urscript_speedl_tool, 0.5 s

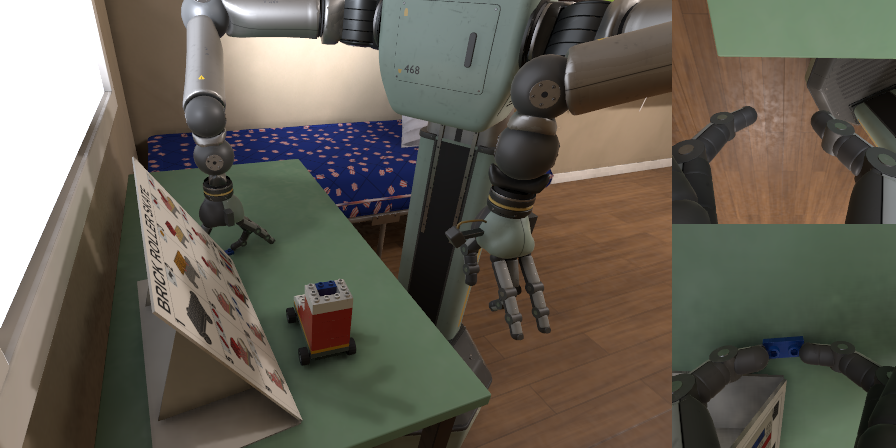R -224 525 749, 1 100 2, 82 -2 57, 22, tips 0 -21 127, 23 103 129, 0 19 129, -23 102 129. L 257 399 496, 0 100 0, -31 0 95, 44, tips 0 32 145, 23 -103 129, 0 -30 147, -23 -103 129. Base. Camera 530, 3 50 86, 100 -5 0

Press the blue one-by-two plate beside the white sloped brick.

speedl(in_tool([0.000, 0.000, 0.000, 0.00, 0.00, 0.00]), a=5) # right
rq_move(243) # right
set_thumb([0.000, 0.005, -0.002]) # right
set_index([0.000, -0.008, 0.006]) # right
set_middle([0.000, -0.010, -0.005]) # right
set_ring([0.000, -0.013, 0.011]) # right
speedl(in_tool([0.000, 0.000, 0.000, 0.00, 0.00, 0.00]), a=5) # left
rq_move(167) # left
set_thumb([0.000, 0.000, 0.000]) # left
set_index([0.000, 0.000, 0.000]) # left
set_middle([0.000, 0.000, 0.000]) # left
set_ring([0.000, 0.000, 0.000]) # left
set_base([0.000, 0.000, 0.000])
